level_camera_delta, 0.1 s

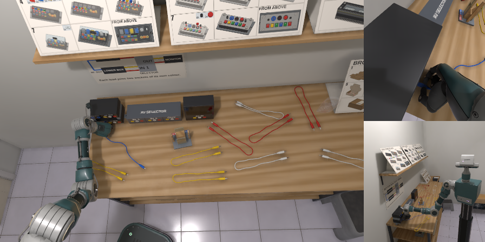R -570 1255 551, -40 87 27, 91 41 0, 0, tips 18 35 106, 20 56 108, 7 45 63, -10 43 56, -22 42 51. Base. Camera 1276, -9 91 42, 100 10 0

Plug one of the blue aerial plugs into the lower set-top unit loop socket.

R498499505500500500501t503520488i503480485m500500501r500500500l501500501 B500500500
